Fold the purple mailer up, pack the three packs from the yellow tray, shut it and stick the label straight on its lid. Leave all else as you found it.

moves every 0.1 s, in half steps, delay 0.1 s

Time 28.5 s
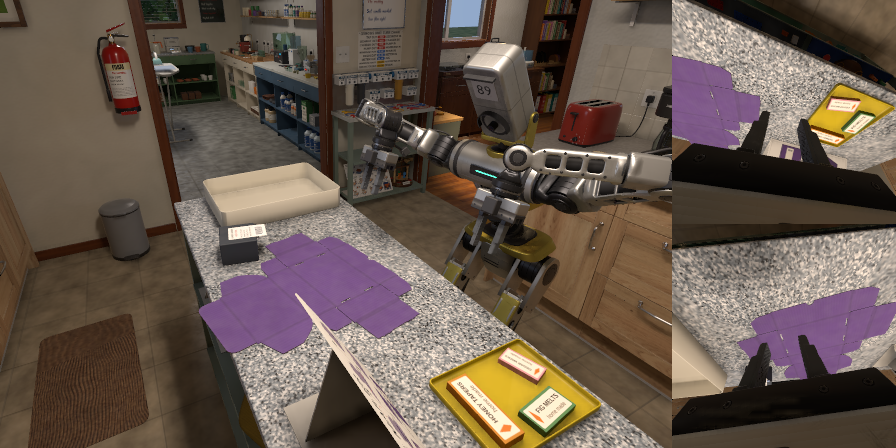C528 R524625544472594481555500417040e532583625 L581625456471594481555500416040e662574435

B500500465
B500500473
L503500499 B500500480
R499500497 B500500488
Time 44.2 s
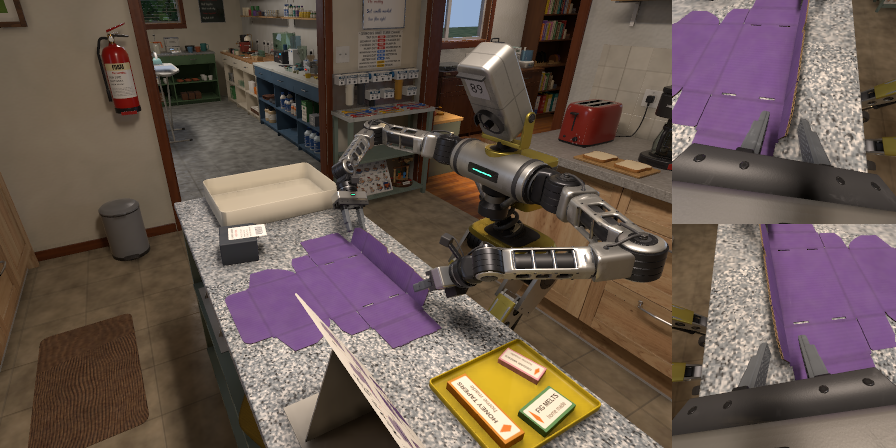C528 R515655540519569430414477455040e538606642 L557655461453569556586522545041e654610424

R462450512509528491500e505472503 L488448462502472488500
R441454474516554481500 L445454467504448475500e464466499
R427472453521568477500 L420474467507434470500e436458501
R423494453524572476500 L415494465507426470500e423464505
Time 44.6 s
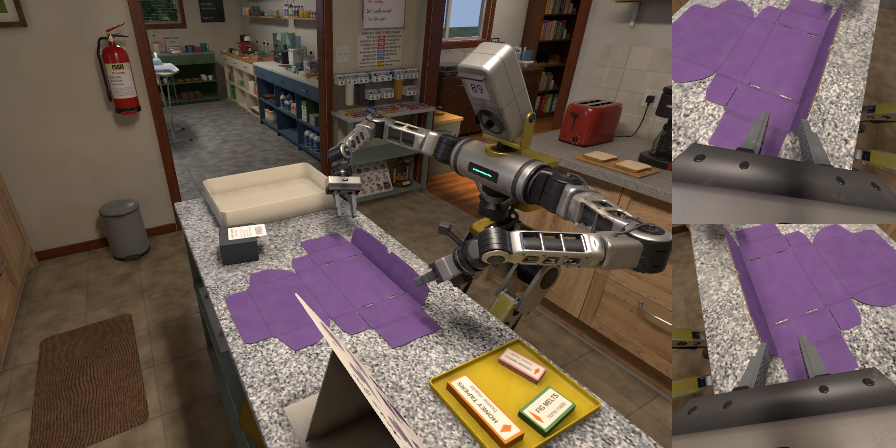C528 R503646537504575434401492485040e536597637 L548646453448575541569508572041e648604424

R423506453524574476500 L417506464506424467500e415464512
R423512453522576475500 L417512464506424467500e404464520
R425520454522576475500 L419520465506424467500e397468530
R427526455524576476500 L421526466508424468500e388474541
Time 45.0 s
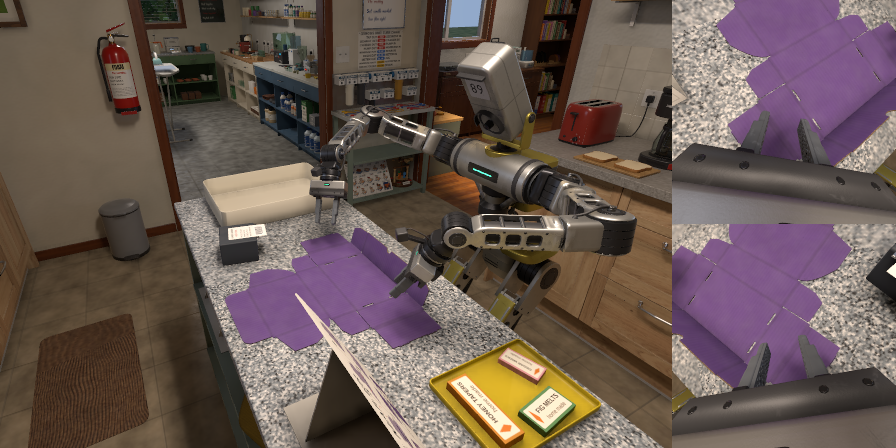C528 R487648527487586451409508540040e529587616 L530648445452586516519492598041e628596428

R429534459523574478500 L425534466507426470500e387482552
R433540460522570480500 L431538468504430471500
R444538464519560481500 L440536476505440473500
R458530472515548485500 L453528482504452479500
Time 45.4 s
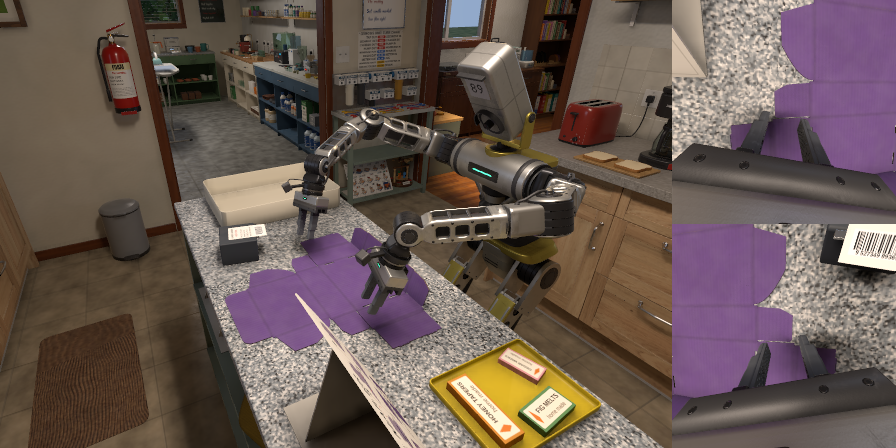C528 R472655519482595475443511581040e527588588 L515655438469595500466489593041e604595441

R477518484509528491500 L472518488502472488500
R494508495504510497500 L490508497500490496500
hold
R500500500
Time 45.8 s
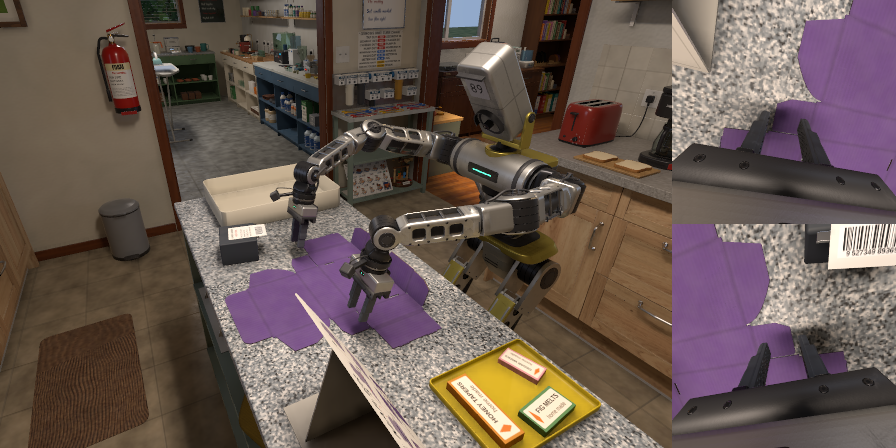C528 R470657517483597481454509588040e527592579 L511657437474597497454490588041e597598447

R498502499 L500502500
R501516498 L499516502
R505536498e494524508 L500536504
R507546499500502500500e493528510 L499546506500502500500
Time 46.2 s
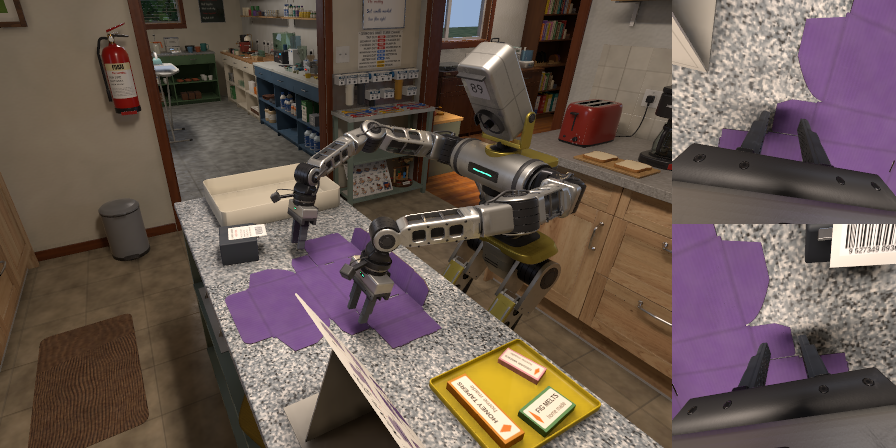C528 R470661516483597481454509588040e526594580 L511661437474597497454490588041e596599446

R506546501 L497546505
R504536500 L500538504500502500500
R504530500 L500528504
R505518494 L496518507
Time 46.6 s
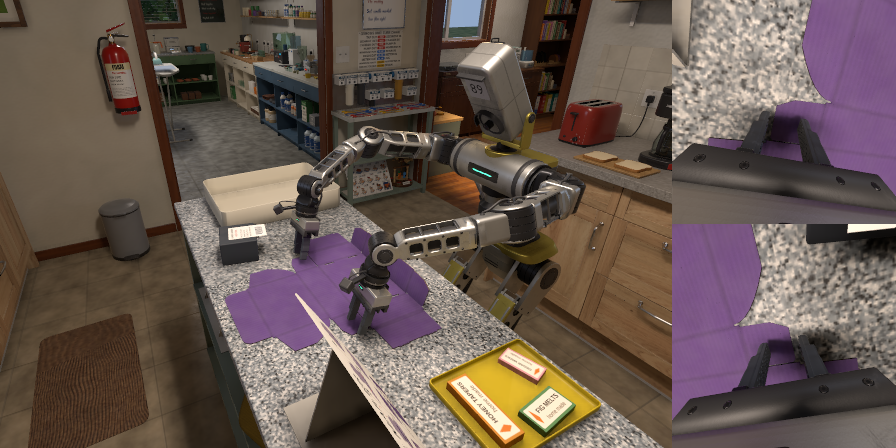C528 R471669516483597481455509589040e526598580 L511669438474597498455490589041e596603446

R506506488 L494506512
R509502482 L492504516
R509502482 L491502518
R506502488 L492502516
